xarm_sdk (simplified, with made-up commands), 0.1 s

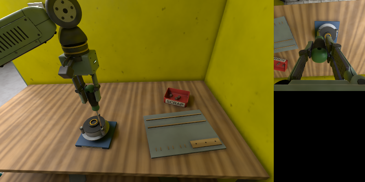R 631 108 250, 0 0 -100, -23 97 0, 31. Base. Camera 359 -165 511, 75 30 -58, 33 -94 -6
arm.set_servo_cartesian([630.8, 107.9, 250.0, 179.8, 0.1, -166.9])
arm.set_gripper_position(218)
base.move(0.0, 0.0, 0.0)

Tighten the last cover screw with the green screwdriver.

arm.set_servo_cartesian([630.9, 107.9, 252.0, 179.8, 0.1, -139.4])
arm.set_gripper_position(153)
